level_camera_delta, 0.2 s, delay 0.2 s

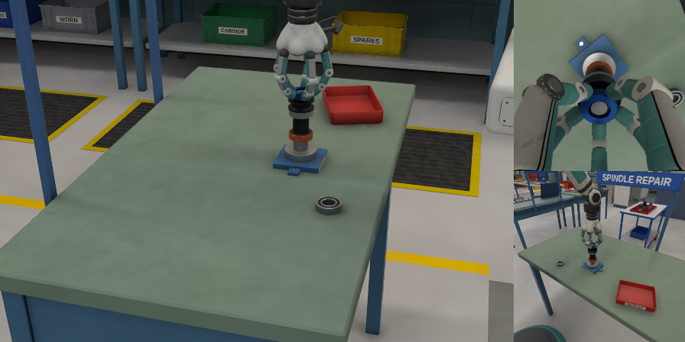R 85 555 1438, 0 100 0, -31 0 -95, 35, tips 0 -26 145, 24 -8 145, 15 21 146, -15 21 145, -25 -8 146. Base. Camera 724, -1 46 89, 100 2 0

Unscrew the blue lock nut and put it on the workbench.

R500498500500408500485t500507497i490503496m494490495r506493496l511502495 B500500500
